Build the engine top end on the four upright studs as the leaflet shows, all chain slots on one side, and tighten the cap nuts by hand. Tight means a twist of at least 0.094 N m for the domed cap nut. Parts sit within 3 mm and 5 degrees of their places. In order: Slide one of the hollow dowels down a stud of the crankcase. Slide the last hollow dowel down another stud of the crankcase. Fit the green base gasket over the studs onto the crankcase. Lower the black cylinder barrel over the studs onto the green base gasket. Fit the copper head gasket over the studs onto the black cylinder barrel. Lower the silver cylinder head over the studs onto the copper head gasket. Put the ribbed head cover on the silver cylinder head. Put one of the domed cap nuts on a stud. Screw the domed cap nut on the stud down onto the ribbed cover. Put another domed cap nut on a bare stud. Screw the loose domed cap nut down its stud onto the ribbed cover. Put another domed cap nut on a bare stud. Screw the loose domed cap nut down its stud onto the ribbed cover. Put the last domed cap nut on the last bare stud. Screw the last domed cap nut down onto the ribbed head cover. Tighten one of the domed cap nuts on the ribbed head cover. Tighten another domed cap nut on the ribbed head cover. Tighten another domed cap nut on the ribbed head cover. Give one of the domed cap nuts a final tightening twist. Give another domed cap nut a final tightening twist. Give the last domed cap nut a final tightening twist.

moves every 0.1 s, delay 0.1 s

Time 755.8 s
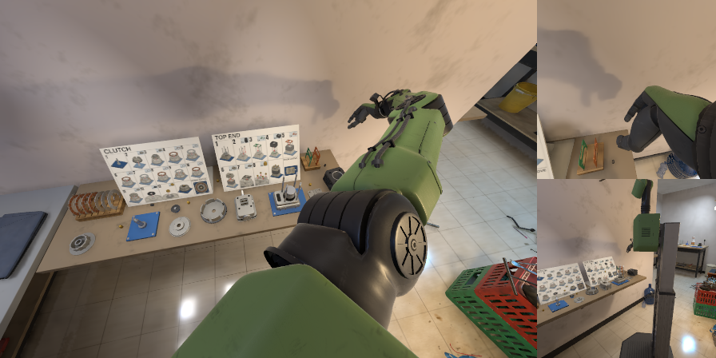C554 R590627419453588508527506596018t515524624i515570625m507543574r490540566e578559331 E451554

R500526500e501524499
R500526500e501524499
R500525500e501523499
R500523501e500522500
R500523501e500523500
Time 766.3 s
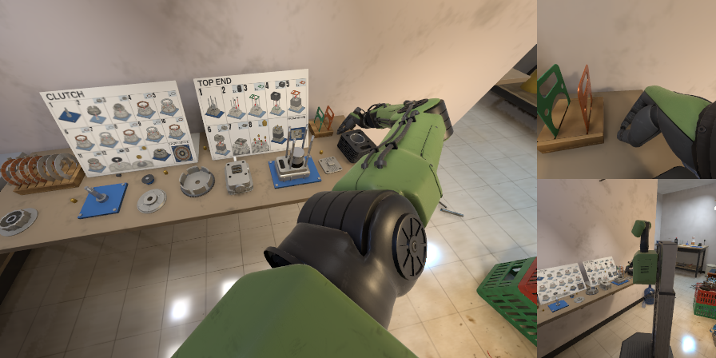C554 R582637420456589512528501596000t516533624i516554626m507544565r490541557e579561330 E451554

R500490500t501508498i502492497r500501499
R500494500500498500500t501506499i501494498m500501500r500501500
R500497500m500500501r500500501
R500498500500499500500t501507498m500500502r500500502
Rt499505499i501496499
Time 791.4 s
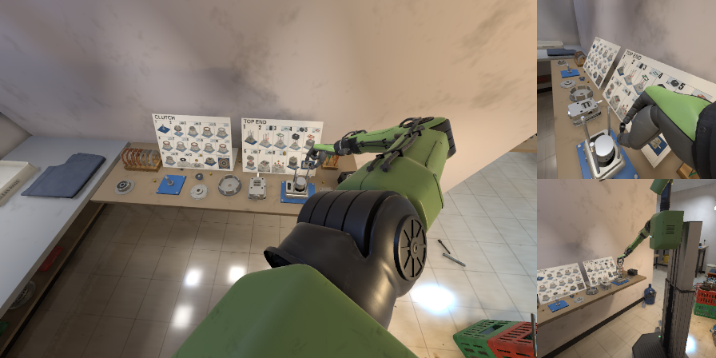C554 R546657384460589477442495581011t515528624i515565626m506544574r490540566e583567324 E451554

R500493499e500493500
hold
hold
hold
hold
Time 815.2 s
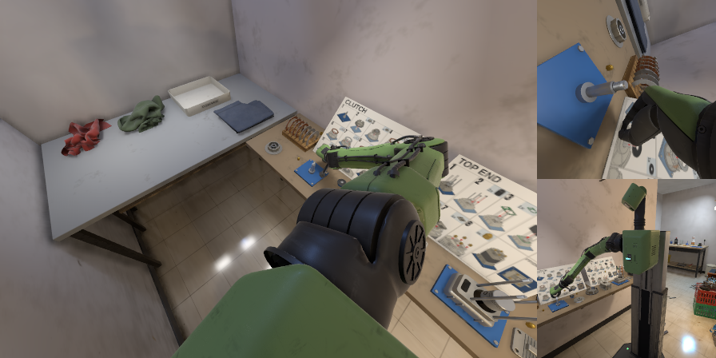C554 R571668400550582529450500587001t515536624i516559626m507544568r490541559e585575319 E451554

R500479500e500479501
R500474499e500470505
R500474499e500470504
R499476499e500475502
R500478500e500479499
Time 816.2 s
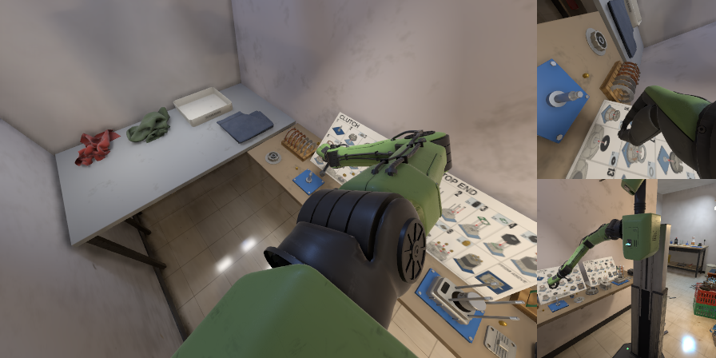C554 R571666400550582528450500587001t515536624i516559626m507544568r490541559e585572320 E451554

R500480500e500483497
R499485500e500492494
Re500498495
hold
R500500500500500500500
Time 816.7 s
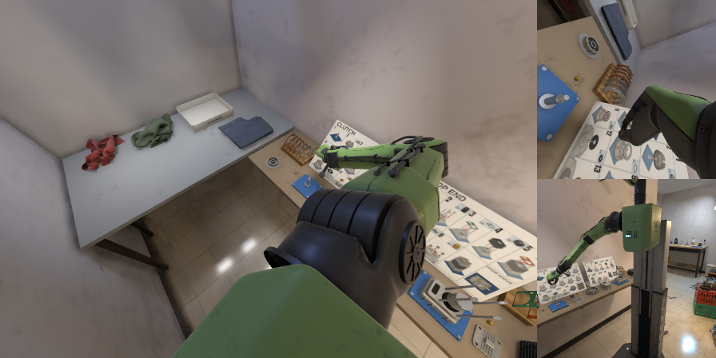C554 R571668400550582529450500587001t515536624i516559626m507544568r490541559e585577318 E451554

hold
R500499500
R501500499
R506509484499507501500
R513520466497515502500
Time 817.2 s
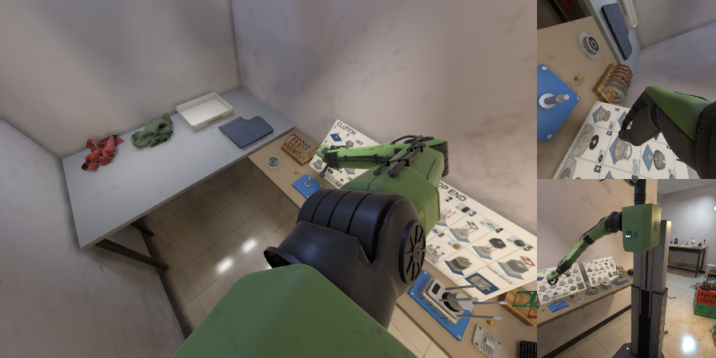C554 R572668399550582528451500587001t515536624i516559626m507544568r490541559e585577318 E451554

R517525454497519502500
R518524451497519502500
R519521449497520502500
R519519448498520502500
R518517447499520501500
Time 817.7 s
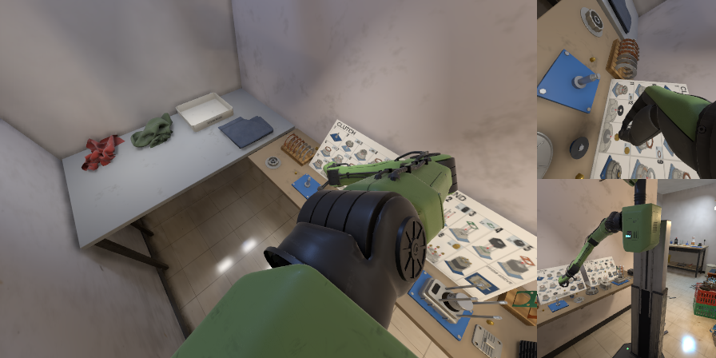C554 R581680374552585506484503599001t515536624i516559626m507544568r490541559e590582308 E451554

R518515446499521500500
R518512445500521499500
R518510445500521498500
R518508445500521498500
R517506444501521497500t499504499i501496499r500500501
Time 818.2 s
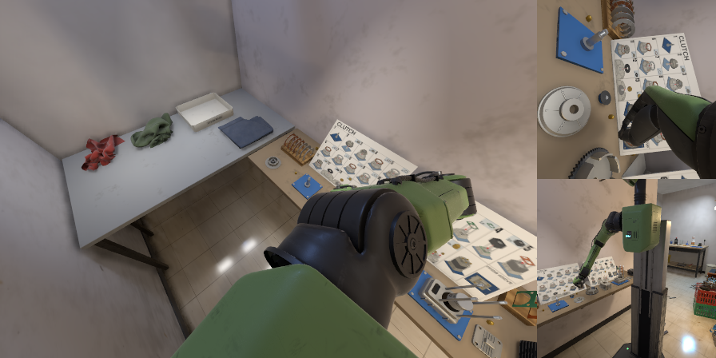C554 R591687345551585486522503598001t515536624i516559626m507544568r490541559e594586295 E451554

R517504444501521496500
R516503444502521496500
R515503444502521496500t501505499i501495499
R515505444502521495500t501504499i500496499
R512510450501519496500
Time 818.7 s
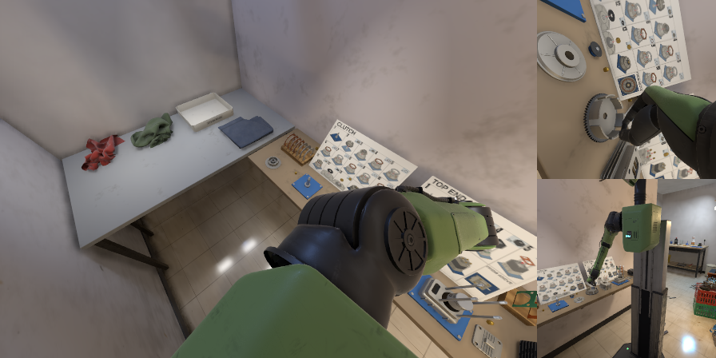C554 R600688315548582469557497582001t514536624i516559626m507544568r490541560e597590280 E451554

R508517459500516498500
R504522474499511500500
R501523487498506502500
R499519495498503503500
R499514498
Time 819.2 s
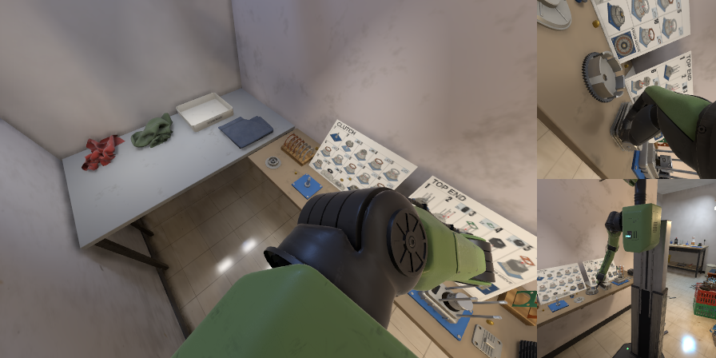C554 R603698299541581459573497568001t514536624i516559626m507544568r490541560e592598270 E451554

R499508500
R499504500500500501500
hold
hold
R500500500
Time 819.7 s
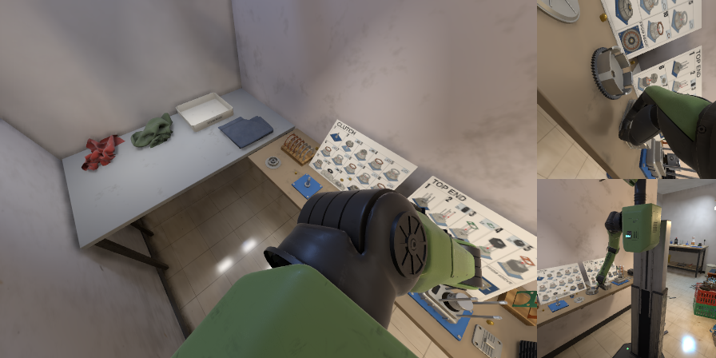C554 R602701299539582458574499567001t514536624i516559626m507544568r490541560e591600270 E451554

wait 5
R500499499
hold
hold
hold
R499506500500501500500
R499511501500502500500
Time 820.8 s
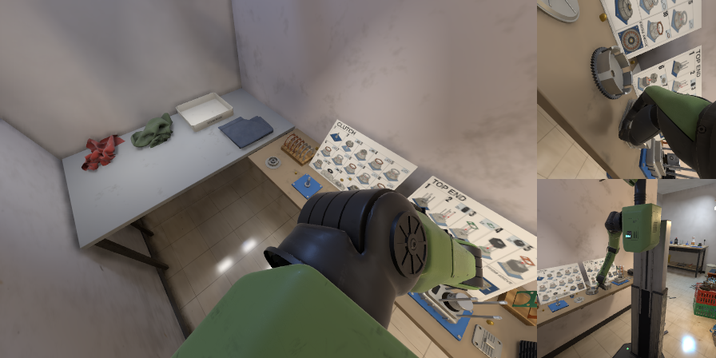C554 R602702299539582458574499567001t514536624i516559626m507544568r490541560e591600270 E451554

R499511501500502500500
R499508501500502500500
R499506500
R500506500500501500500
R500505501500501500500
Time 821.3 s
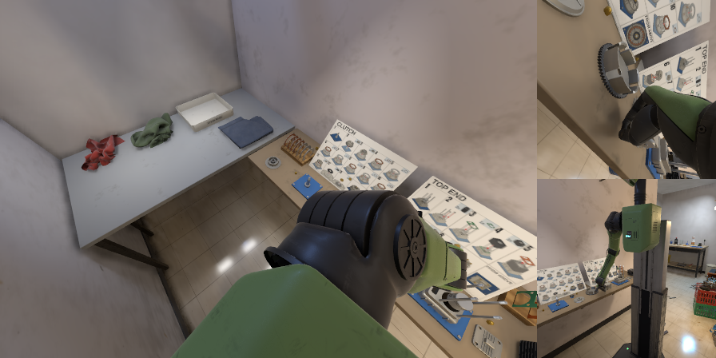C554 R602707299537582456577499564001t514536624i516559626m507544568r490541560e588605270 E451554

R500505501500501500500
hold
hold
hold
Rt501503499i500497499
Rt500501500i500499500
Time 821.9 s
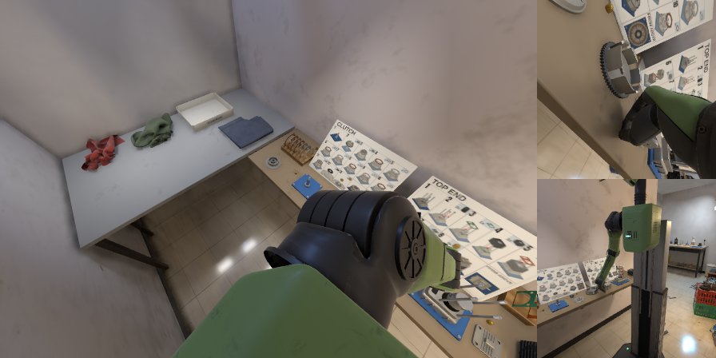C554 R602708299537582456577499563001t514536624i516559626m507544568r490541560e587606270 E451554

Rt500499500i500501500
Rt500498500i500503500
Rt500497500i500504500
Rt500496500i499505500
Rt500493500i499508500m500500502r500499503
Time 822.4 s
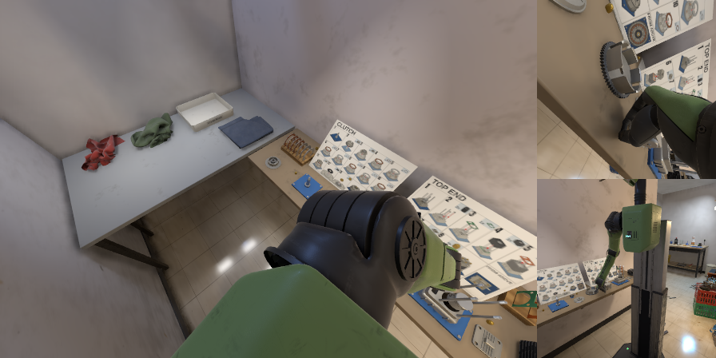C554 R602708299537582456577499563004t514533624i516560625m507544568r490541560e587606270 E451554

Rt501493500i499509500m500499504r500499504
Rt501493500i499508500r500499504
Rt502495500m499499503r500500503
Rm499500502
R499496501t502504500i501498500
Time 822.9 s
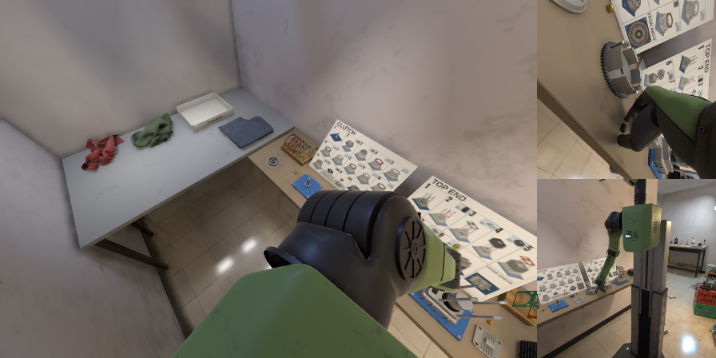C554 R602708299537582456577499564016t514526624i515570625m506543572r490540565e587606270 E451554

R497492503501500499500t502509499i501493499m500500498r500500498
R497489504501499499500m500500497r500500497
R496488504501499499500t500506499m500500497r500500497
R496485505501498498500t499497501i499502501m500500503r500500502
R495484506501498498500t499493501i499502501m500500502
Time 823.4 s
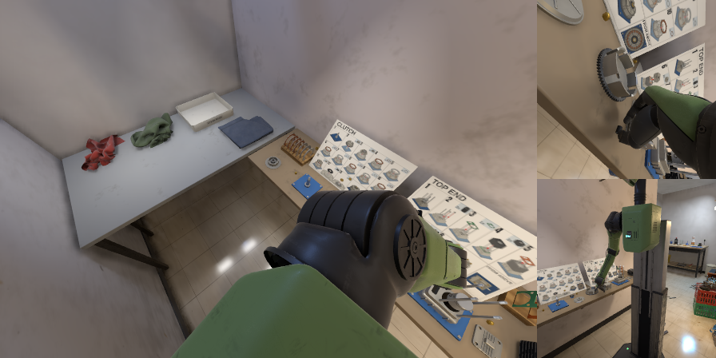C554 R600703301539582458576497565005t516534623i516564624m506543570r490540563e589603271 E451554

R496487505m500500502
R498492503501499499500m500501502
hold
R500498500
R500499500
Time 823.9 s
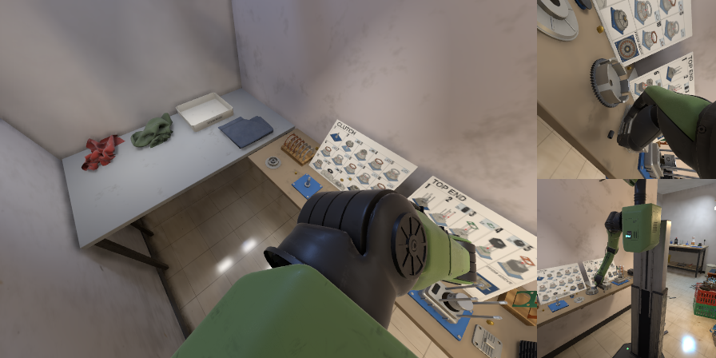C554 R599698303541582460575495566013t515527624i515567625m506543574r490540566e591600272 E451554

hold
hold
R500499500
R500497500e499497500
R500496500e499496500
hold
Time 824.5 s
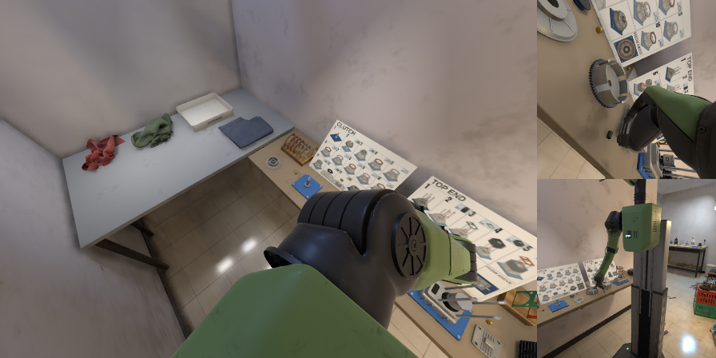C554 R599698303541582460575494566013t515527624i515566625m506544574r490540566e591600272 E451554

hold
R497499500499499501500
R488493502495491504500
R478489505491482508500
R470496508488475512500
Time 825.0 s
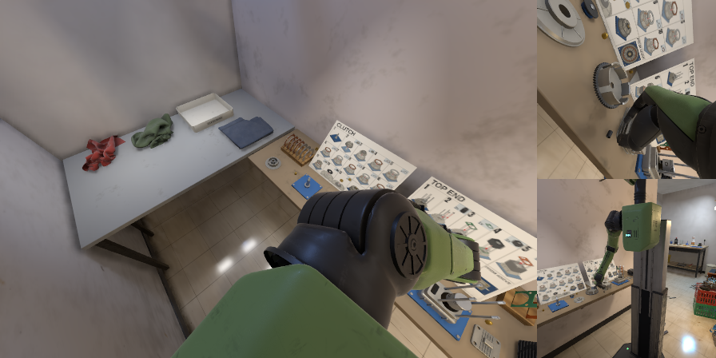C554 R594696304542582460565503576013t515527624i515566625m506544574r490540566e593597273 E451554

R466506509486472514500
R463511509486470514500
R460512510488470513500
R459511510490469513500
R459510510492468512500
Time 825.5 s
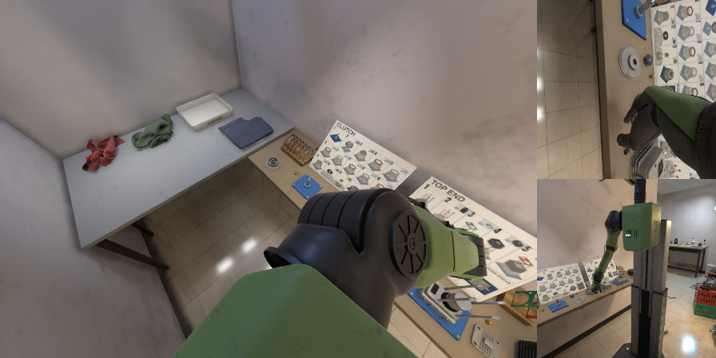C554 R575700310543583465513533593013t515527624i515566625m506544574r490540566e593598274 E451554

R460508511495468511500
R459506513497467511500
R459503514499467510500
R459502514502467509500
R459500515504467508500
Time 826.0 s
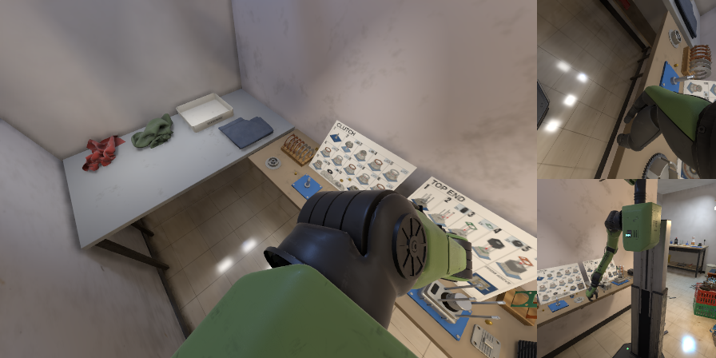C554 R553704317543590488452534581013t515527624i515566625m506544574r490540566e590602273 E451554

R459497515507466508500
R458495516509467507500
R458493516512468507500
R458491516514469506500
R460490516517470505500
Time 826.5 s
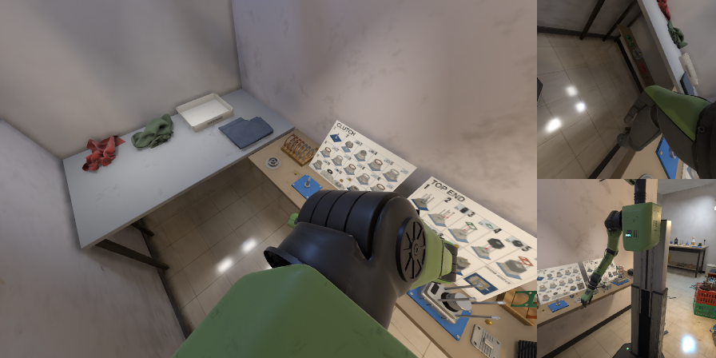C554 R530701327527592527410514542013t515527624i515566625m506544574r490540566e586607273 E451554

R460488516519471505500
R461489515521473505500
R464498513522477504500
R469506510521483503500
R481506505513490502500
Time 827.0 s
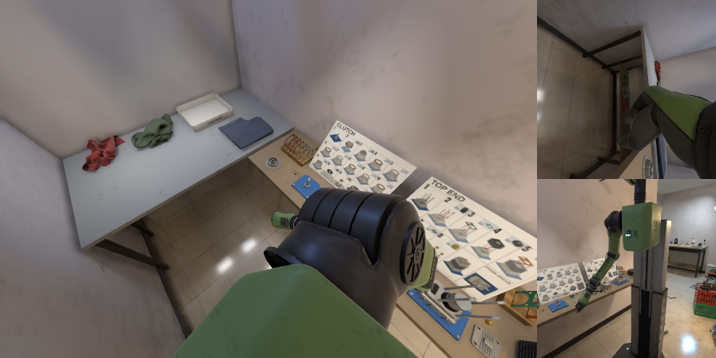C554 R509698336500575566400499501013t515527624i515566625m506544574r490540566e577615269 E451554

hold
hold
R501500500500500500500
hold
B500500499
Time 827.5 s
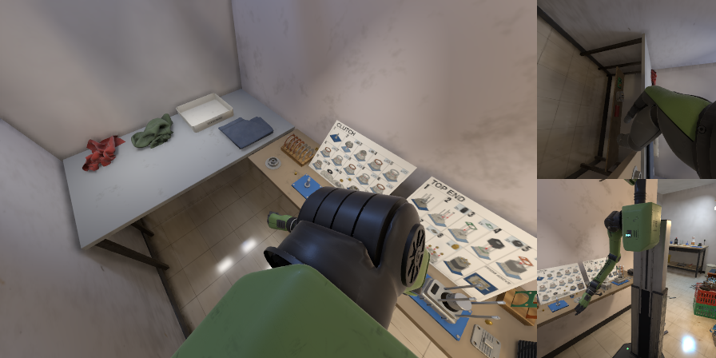C554 R507698337497572569400499497013t515527624i515566625m506544574r490540566e575617269 E451554

R500500499 B500500495
B500500486
B500500474
R501500500 B500500463
B500500454
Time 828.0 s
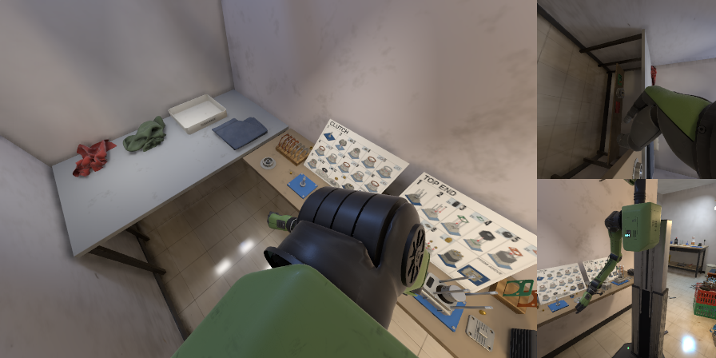C554 R507698337497572569400499497013t515527624i515566625m506544574r490540566e576616268 E451554

R501500500 B500500446
B500500438
B500500431
B500500426
B500500423
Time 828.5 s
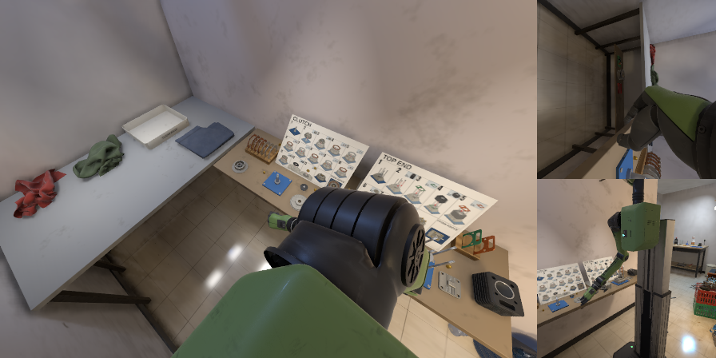C554 R507698337497572569400499497013t515527624i515566625m506544574r490540566e576616269 E451554

R500500500 B500500420
B500500419
R500500500 B500500419
B500500421
B500500423
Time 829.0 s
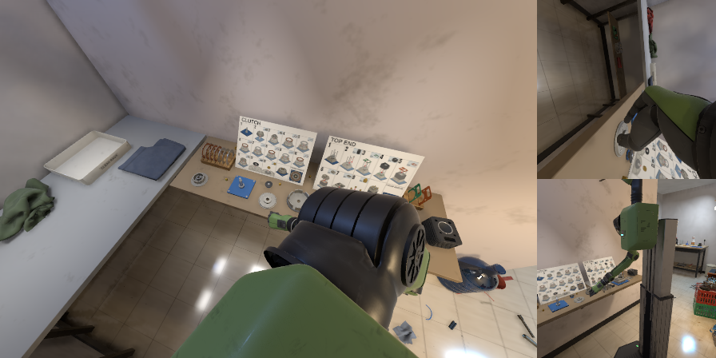C554 R507698337497572569400499497013t515527624i515566625m506544574r490540566e576616269 E451554

B500500428
B500500434
B500500442
B500500449
B500500458
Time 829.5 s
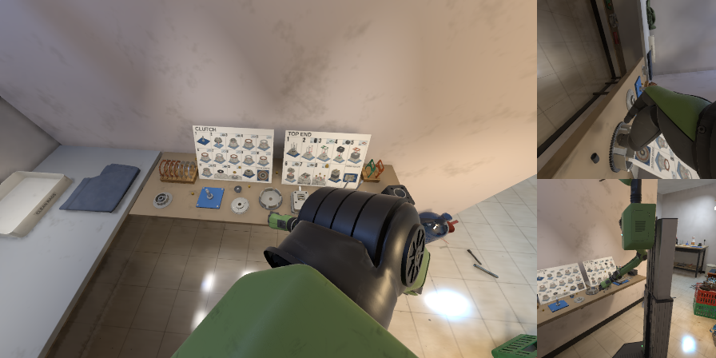C554 R507698337497572569400499497013t515527624i515566625m506544574r490540566e576616269 E451554

R499500500 B500500468
B500500479
B500500489
R498500500
hold
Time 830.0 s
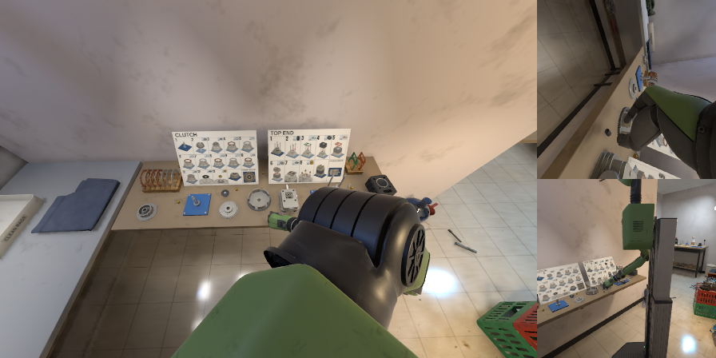C554 R507698337497572569400499497013t515527624i515566625m506544574r490540566e575616269 E451554

hold
hold
R500502500
R500511503502500499500
R500519505504499499500
R500520506504499499500
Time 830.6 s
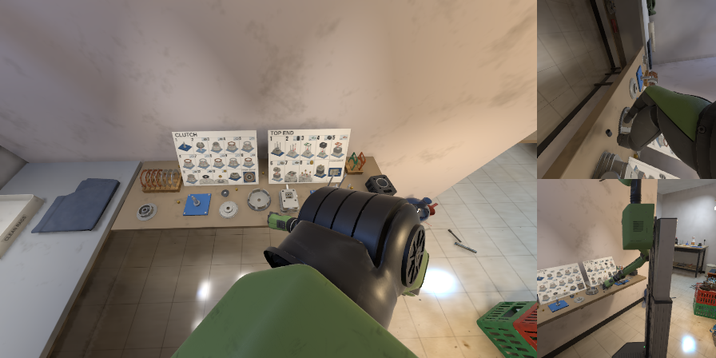C554 R507701338498571570400500497013t515527624i515566625m506544574r490540566e572619268 E451554

R500516506503500499500
R500511506502500499500
R500507505
R500505505
R500504505500501500500
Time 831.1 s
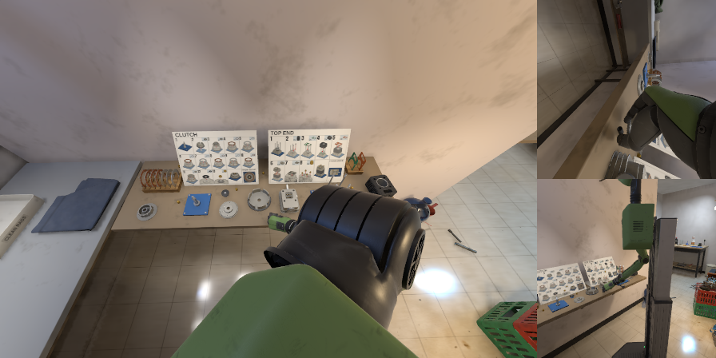C554 R507708341499568574400501497013t515527624i515566625m506544574r490540566e567622269 E451554

R500503503
hold
R500501500
hold
hold
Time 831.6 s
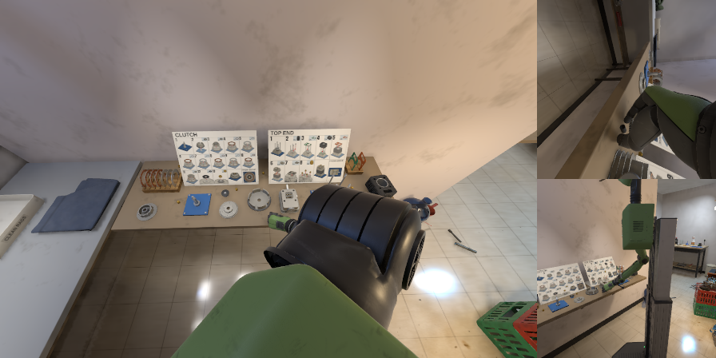C554 R507709342499568574400501498013t515527624i515566625m506544574r490540566e566623270 E451554

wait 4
R501500502
R501501502
R501501502
R500500501500500500500
R500500500
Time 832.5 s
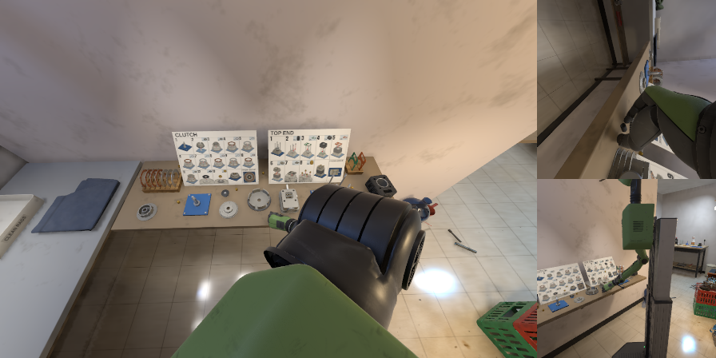C554 R508709343499567574400501498013t515527624i515566625m506544574r490540566e566623271 E451554

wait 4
R500501500
R500502500
hold
hold
hold
Rt501501501
hold
Ri500501501
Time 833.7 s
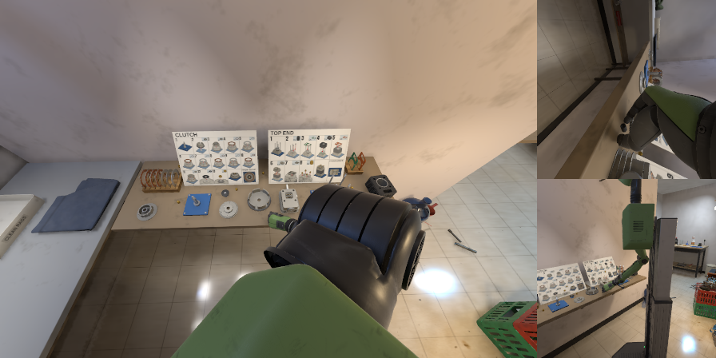C554 R507709343499567574400501498013t514527624i515566625m506544574r490540566e565623271 E451554

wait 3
Rt502500499
Rt502507499i501495500
R501501500t501507500i501494500
Rt500505500i501493500
R501501500t500504500i501492499
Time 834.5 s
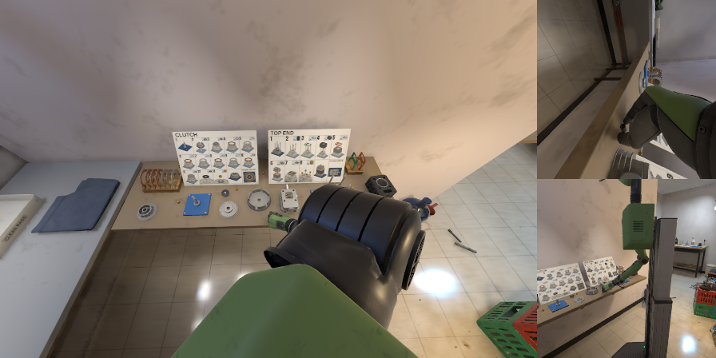C554 R507709343499567574400500498006t515532625i515563626m506544574r490540566e566623271 E451554

Rt500505500i501492499
Ri501492499
Rt500501499i501496499
Rt501504498i501493497m500500499r500500499
Rt501507497i502491496m500500497r500500497
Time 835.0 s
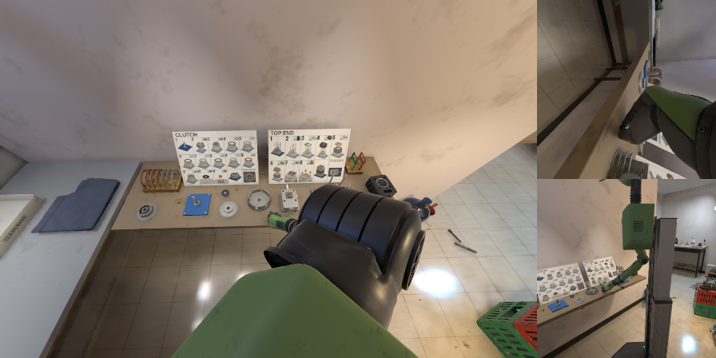C554 R507709343499567574400500498001t515535625i516558626m506544574r490540566e566623271 E451554

Ri501492498
Ri501493498m500500497r500500497
Rm500500497r500500497
Rm500500497
Rm500500497r500500497
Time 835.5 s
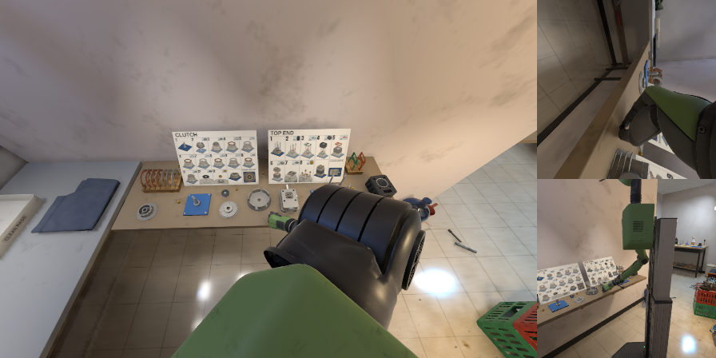C554 R507709343499567574400501498000t515536624i516557626m506544569r490540561e566623271 E451554

hold
R502500499m500500497r500501498
R501499499
R501498500t501506499i501494498m500500498r500501499
R500497500t501504499i501496498r500501500
R500496500500499500500i501496499m500500501r500500501
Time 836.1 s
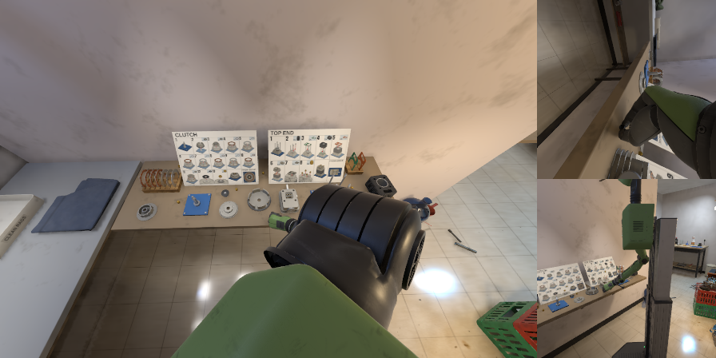C554 R508709343499568574400501498000t515535624i516556625m506544565r490542558e566623270 E451554

R500496500m500500502
R500497500t500504499r500500502
R500498500
hold
R500499500
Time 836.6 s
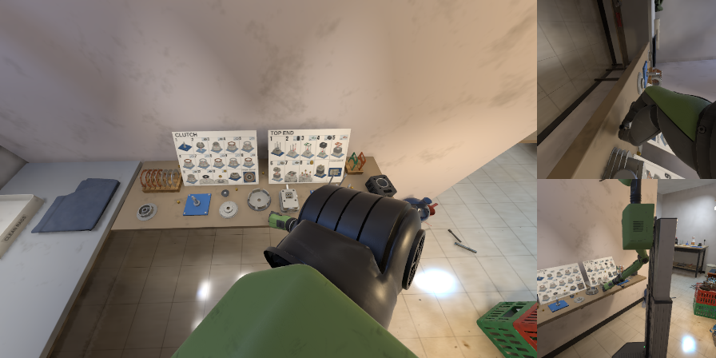C554 R508707342499568574400501497000t515535624i516557626m506544567r490542560e568622270 E451554

hold
hold
R500500502
R500499503
R499498504
R499498503500500500500
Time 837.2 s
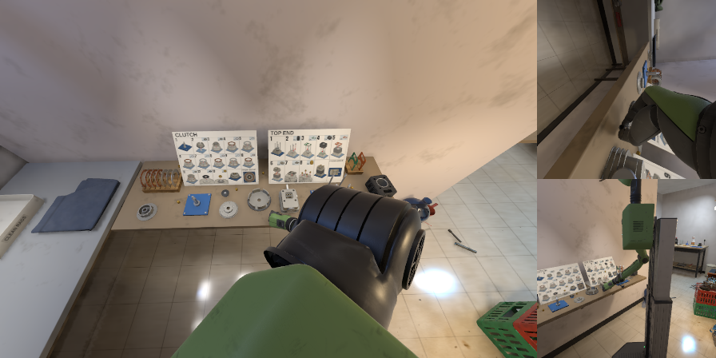C554 R508707343499567574400501497000t515535624i516557626m506544567r490542560e568622271 E451554

R499499503
R500499502
R500499501
R500498500
hold
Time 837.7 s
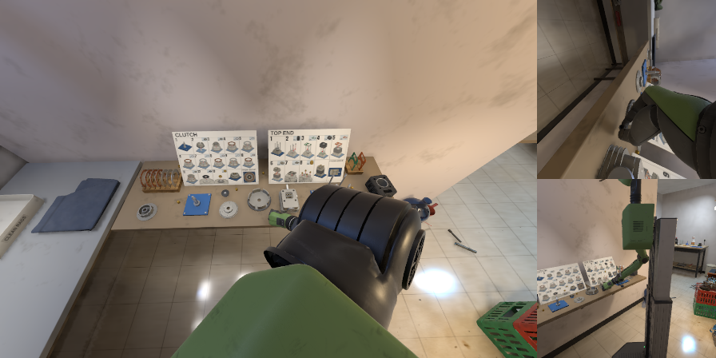C554 R508706344499567574400501498000t515535624i516557626m506544567r490542560e568622272 E451554

R500499500
hold
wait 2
R500496500
R500492500500499500500
R500490500
